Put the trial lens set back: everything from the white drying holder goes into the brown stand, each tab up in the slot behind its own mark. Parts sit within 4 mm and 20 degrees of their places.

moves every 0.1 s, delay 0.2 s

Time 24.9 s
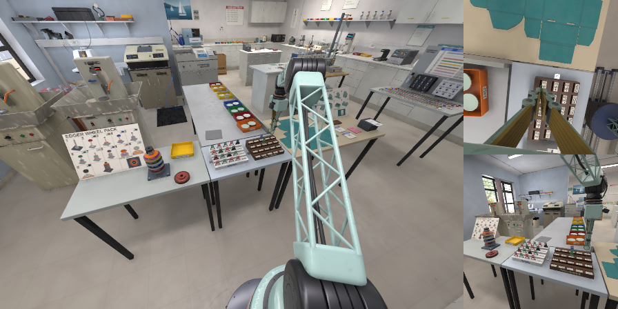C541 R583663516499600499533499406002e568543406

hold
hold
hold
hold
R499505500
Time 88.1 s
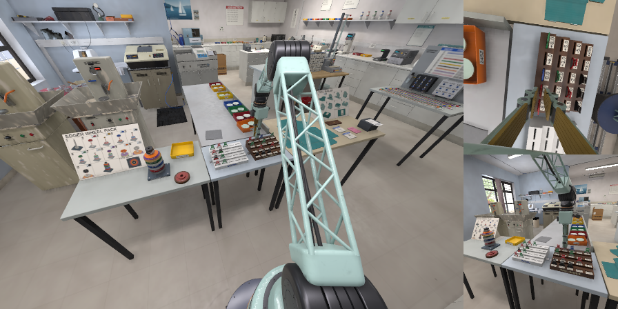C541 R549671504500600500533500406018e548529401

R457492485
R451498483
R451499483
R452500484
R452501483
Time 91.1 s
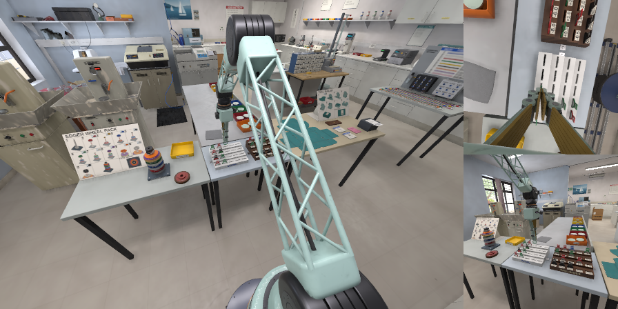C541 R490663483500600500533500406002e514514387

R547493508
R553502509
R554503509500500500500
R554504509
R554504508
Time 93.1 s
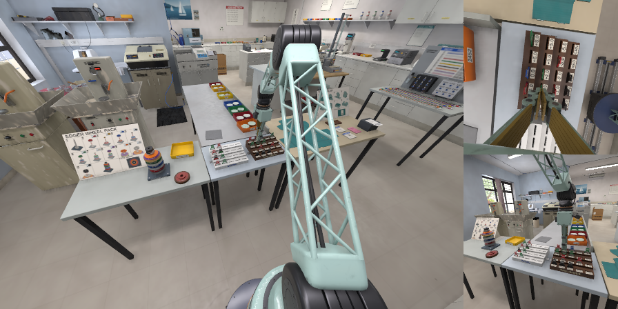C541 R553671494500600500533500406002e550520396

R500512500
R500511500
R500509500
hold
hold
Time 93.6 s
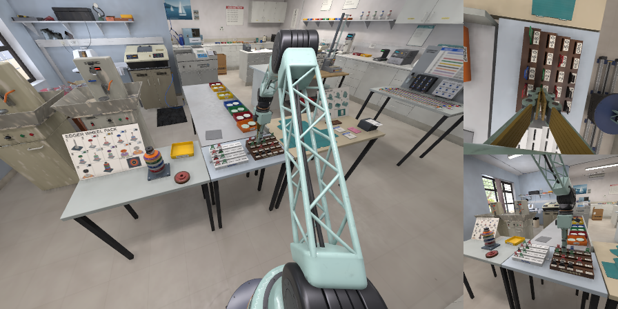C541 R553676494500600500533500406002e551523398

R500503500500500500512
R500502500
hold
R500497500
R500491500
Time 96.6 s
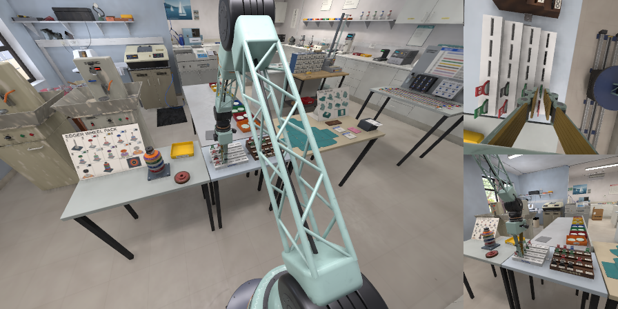C541 R489683447500600500533500406018e510504379

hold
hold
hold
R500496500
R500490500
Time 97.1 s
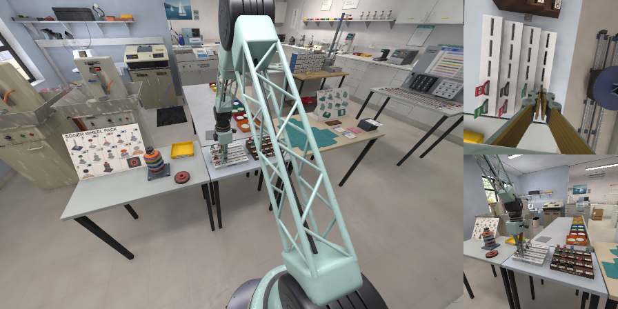C541 R489683447500600500533500406002e510504379

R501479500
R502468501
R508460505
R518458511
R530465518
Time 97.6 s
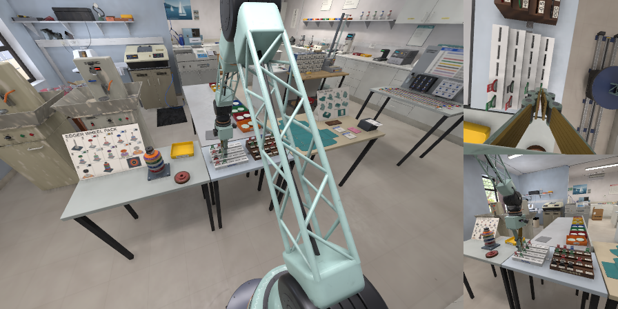C541 R489672447500600500533500406000e511499374

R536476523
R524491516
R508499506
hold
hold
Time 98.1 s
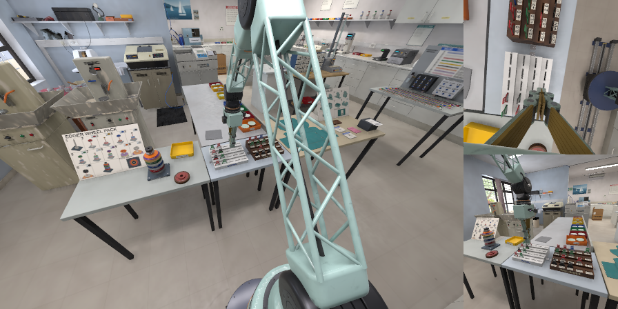C541 R502658455499600499533500406000e521493371

R495502497500500500518
R488506493
R479514487
R473523483
R475533485
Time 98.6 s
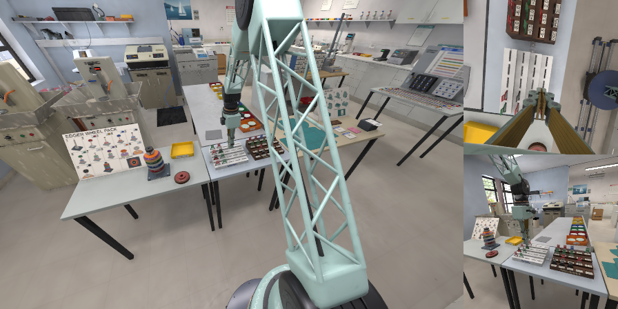C541 R499660453500600500533500406006e520493371

R482538489
R490535494
R496528497
R500519499501500501500
R500513499
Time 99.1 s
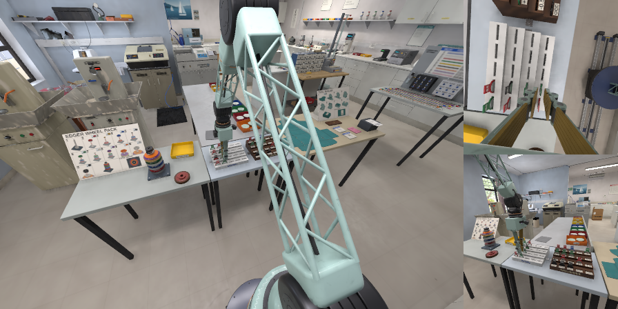C541 R489678447501600499533499406018e511501376

R500506500
hold
hold
hold
R500500500500500500482
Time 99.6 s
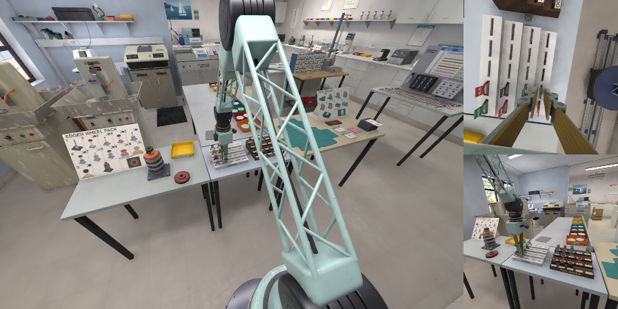C541 R489683447500600500533500406018e510504379

hold
hold
hold
hold
hold
R500496500
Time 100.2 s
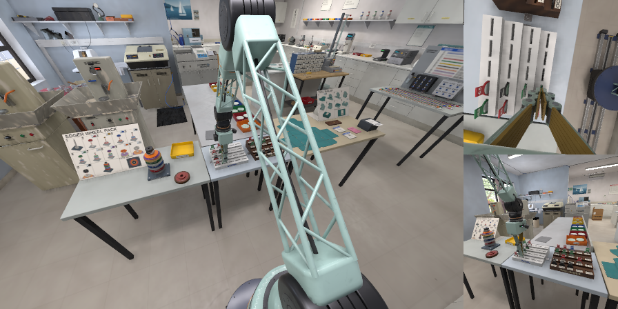C541 R489683447500600500533500406002e510504379

R500490500
R501479500
R502468501
R508460505
R518458511
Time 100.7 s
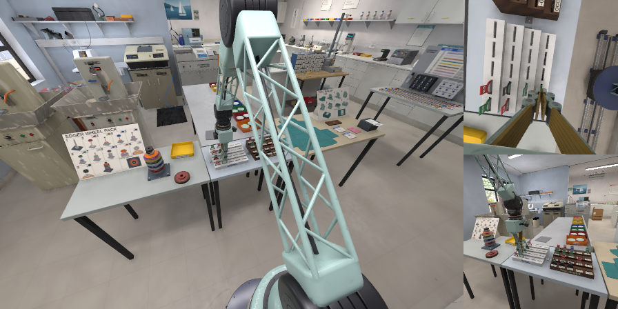C541 R489678447500600500533500406002e511501376

R529464519
R538475525
R544487529
R547493530
R548496530
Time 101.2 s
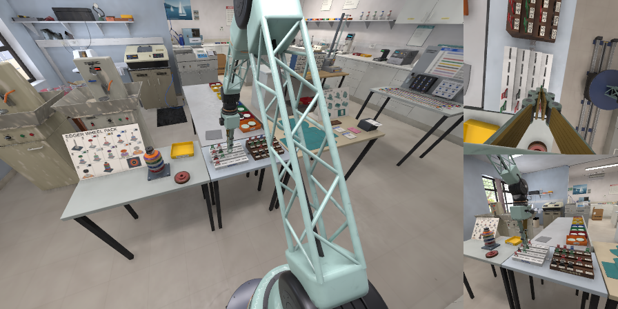C541 R501659454499600500533500406002e521493371

R547497529
R547496529
R547496530
R547497530
R547497530
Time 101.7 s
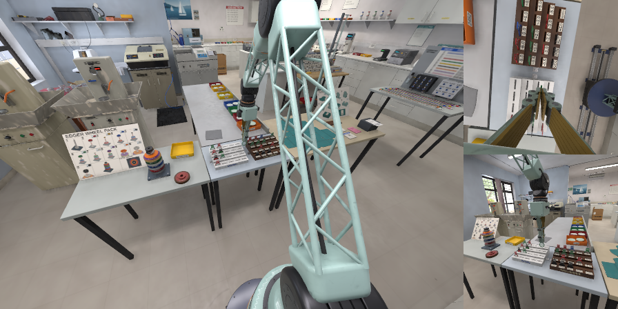C541 R526655470499600499533499406002e536498378

R547497529
R547499529
R546502529
R546506529
R544513528
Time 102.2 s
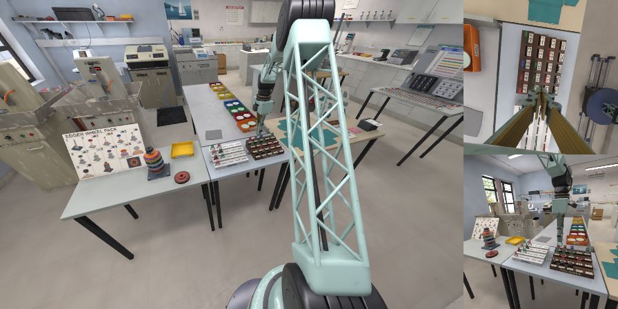C541 R552653486499600499533499406002e550507387

R541522526
R532529521
R520532513
R509527506
R503518502
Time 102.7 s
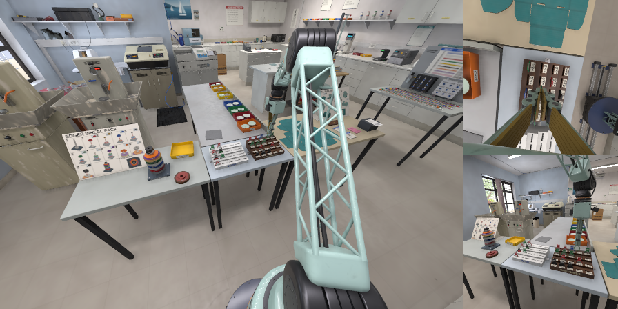C541 R574662500498600498533499406002e563524397

R501510500
hold
R499501500
hold
hold
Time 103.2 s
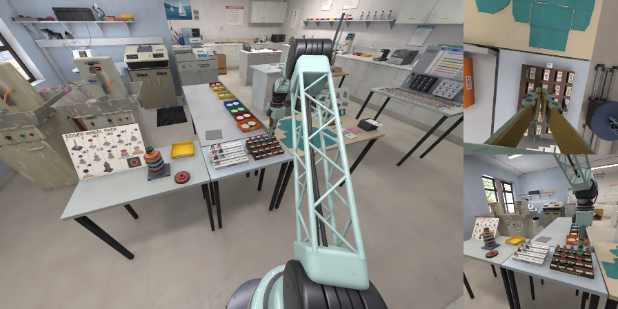C541 R577671502500600500533500406002e564529399

hold
R500504500
R501508500
R501512500
R500512500
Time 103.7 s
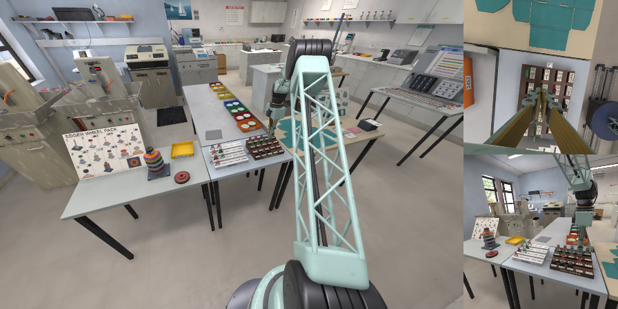C541 R576672502500600500533500406002e564529400

R500511500
R500509500
hold
hold
hold
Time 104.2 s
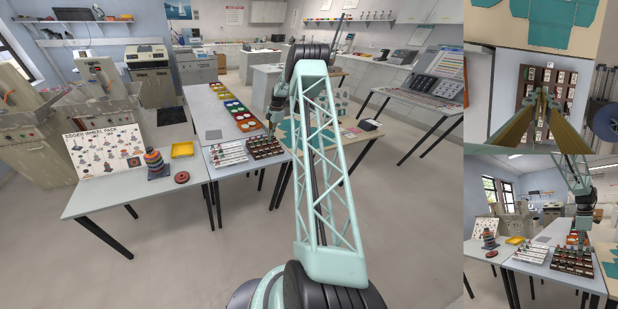C541 R577677502500600500533500406002e565532401

hold
R500500500500500500512
R500499500
hold
R500498500
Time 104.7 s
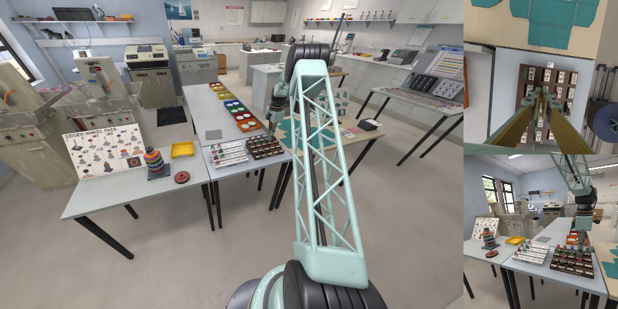C541 R577677502500600500533500406012e565532401

R500492500
R498485499
R489479495
R478477490
R465480483
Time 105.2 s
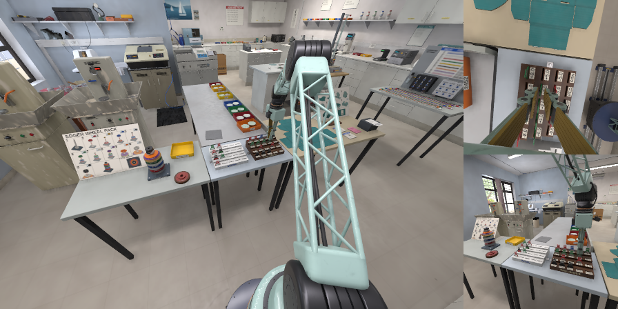C541 R576672502500600500533500406018e564530400

R456488479
R452496477
R452498477
R452501477
R452502477
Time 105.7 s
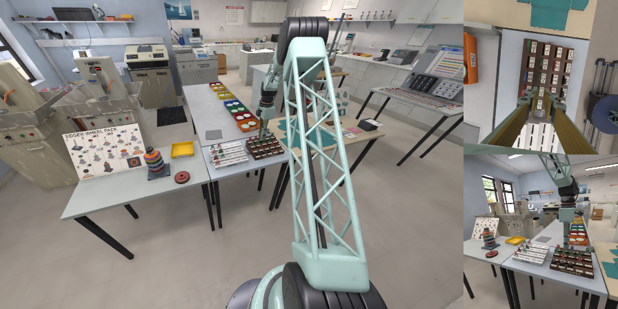C541 R554665491500600501533501406018e553516393

R452504476
R452504477
R452504477
R452504477
R452503477
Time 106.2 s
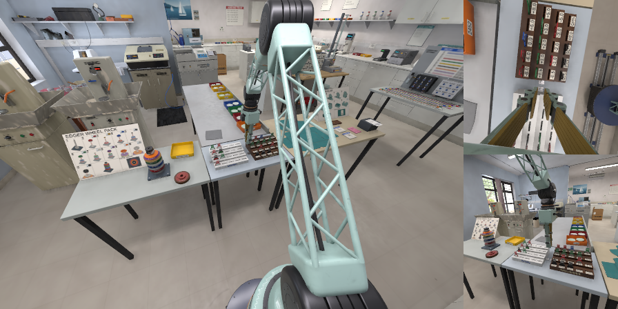C541 R528667478501600501533501406018e537508387

R452504477
R452505477
R453505477
R455508478
R459511480
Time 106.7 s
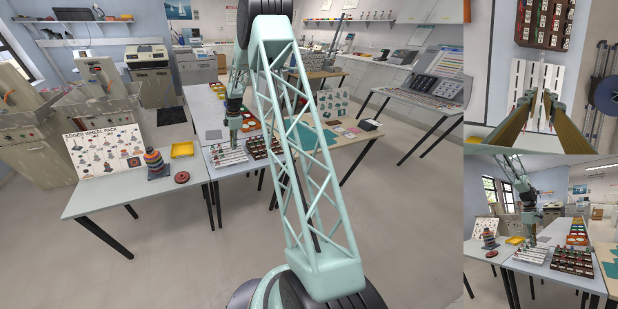C541 R502669466501600501533501406018e521504382

R470516486
R483519491
R493518497
R498513499
R500506500
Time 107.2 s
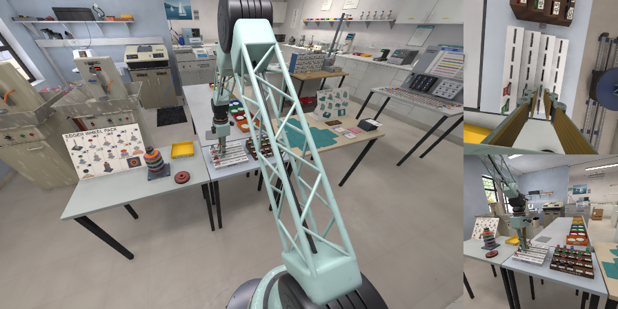C541 R486676458501600501533500406018e509506380

hold
R500500500
hold
R500500500500500500482
hold
hold
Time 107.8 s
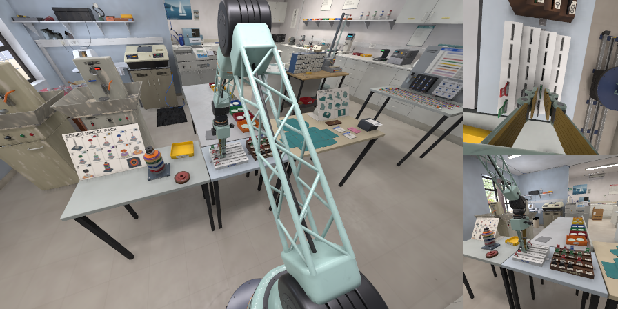C541 R485680457500600500533500406018e509508381

hold
hold
hold
R500499500
R500493500
R500485500
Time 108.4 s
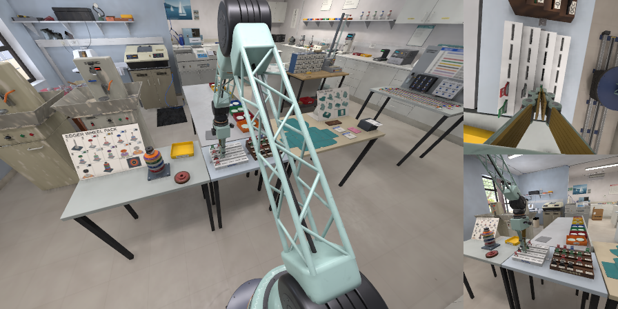C541 R485680457500600500533500406002e509508381

R501473501
R504464502
R513459508
R524460515
R535470522
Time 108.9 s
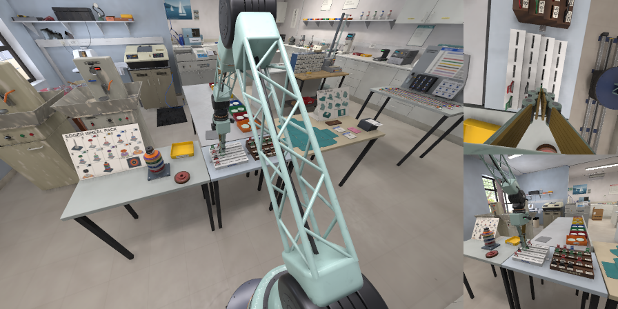C541 R486669458500600501533501406002e511502377

R542480526
R546491529
R548495530
R547497530
R547497530
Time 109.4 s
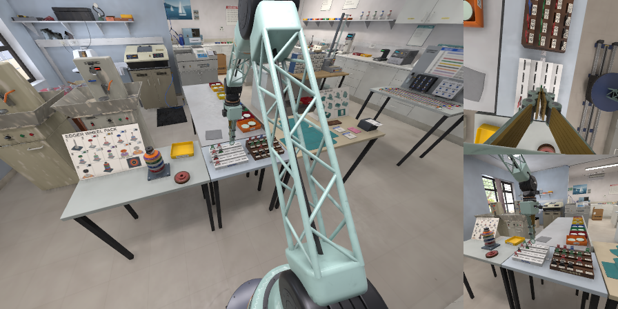C541 R504654470499600499533500406002e524499377

R547497529
R547497529
R547496529
R547497530
R547498530
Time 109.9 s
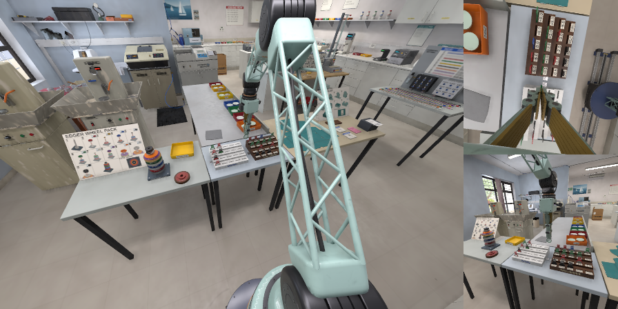C541 R530651486499600499533499406002e538506386

R547500529
R547504529
R546510529
R543519527
R537526524
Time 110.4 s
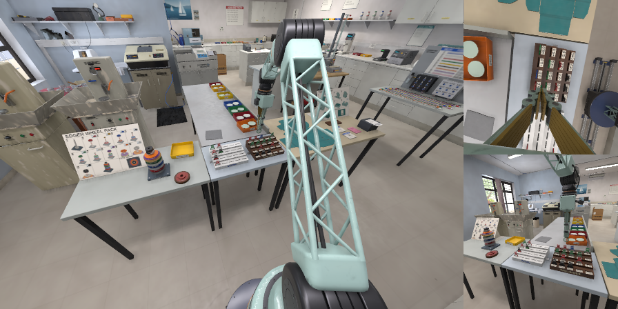C541 R555650502499600499533499406002e552519395

R526530517
R515530510
R506523504
R500515501
R498507500
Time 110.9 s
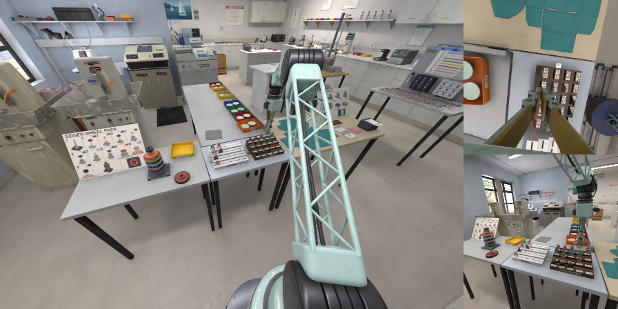C541 R572663513499600499533499406002e562537404

R499502500
hold
hold
R500504500
R500509500
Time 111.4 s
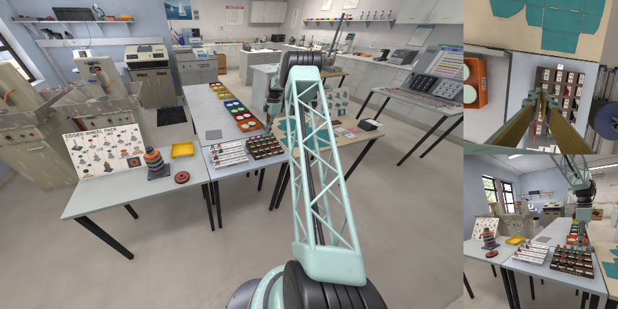C541 R573667513500600500533500406002e562537404

R500512500
R500512500
R500510500
R500509500
hold
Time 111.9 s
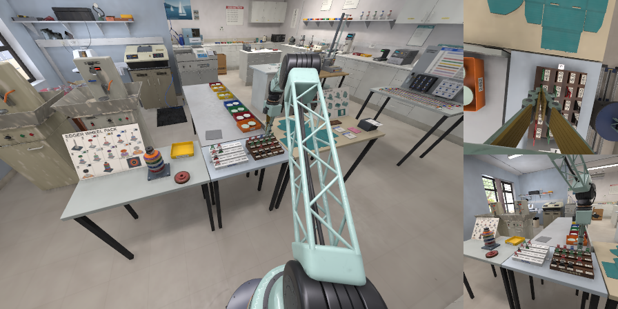C541 R573671513500600500533500406002e562540405

hold
hold
R500501500
hold
hold
R500500500500500500512
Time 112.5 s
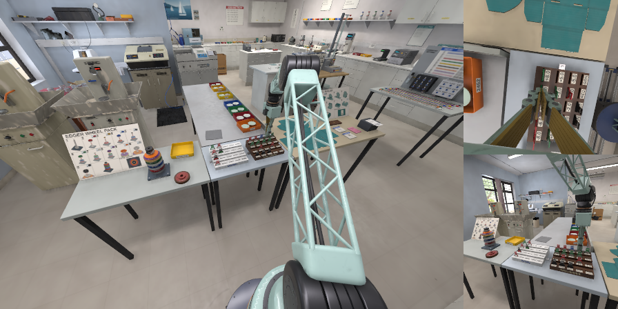C541 R573674513500600500533500406002e562541406

R500499500
hold
R500498500
R500492500
R498486499
R488481494
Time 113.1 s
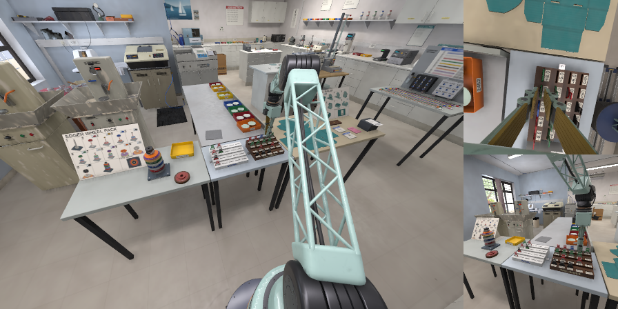C541 R573673513500600500533500406018e562540406

R476480489
R464483483
R457490479
R452496477
R452498477
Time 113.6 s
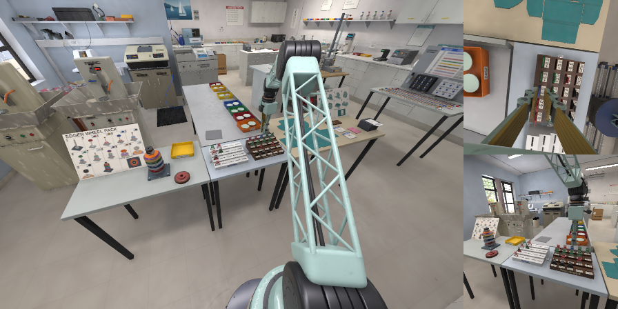C541 R561664507500600501533501406018e556530401

R452501477
R452502477
R452502477
R453503477
R453504477
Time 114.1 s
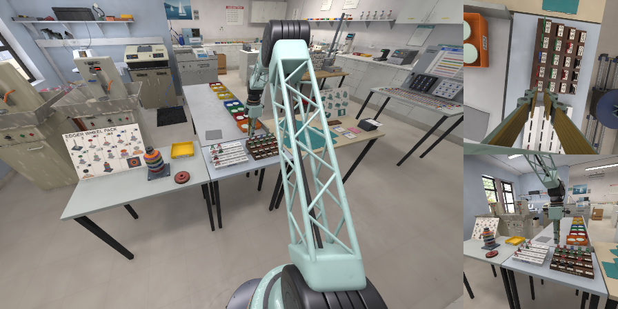C541 R534664494501600501533501406018e541518394

R453503477
R452503477
R452503477
R453503477
R453504478
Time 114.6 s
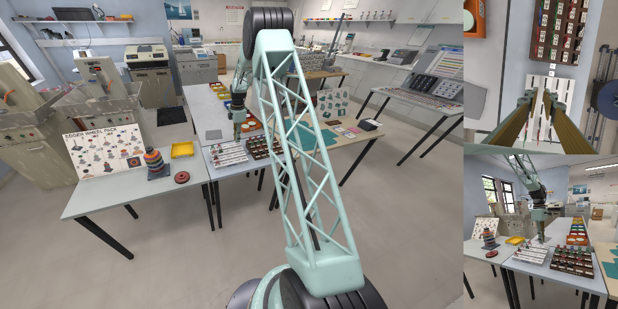C541 R508666481501600501533501406018e526511388

R455507478
R459510480
R471515486
R483519492
R493518497
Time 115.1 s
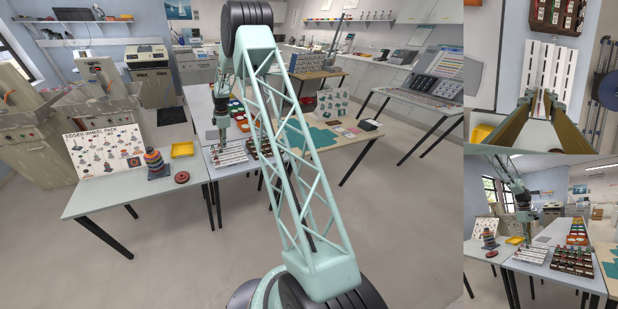C541 R484670470501600501533500406018e511509383

R498513499
R500506500
hold
hold
R500500500500500500482
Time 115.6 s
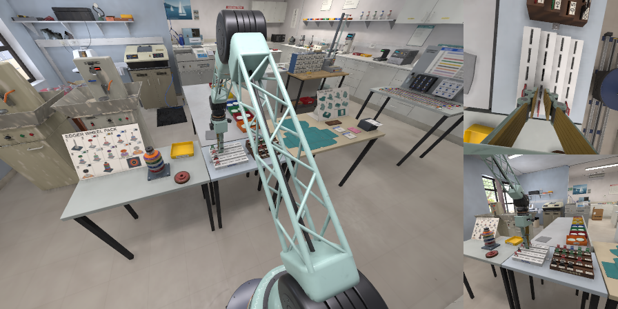C541 R481677468500600500533500406018e507513385

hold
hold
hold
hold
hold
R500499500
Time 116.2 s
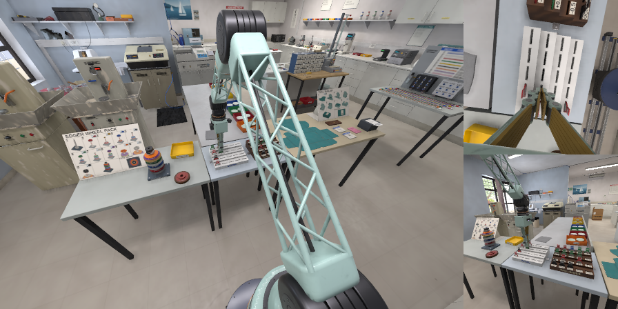C541 R481677468500600500533500406002e507513385

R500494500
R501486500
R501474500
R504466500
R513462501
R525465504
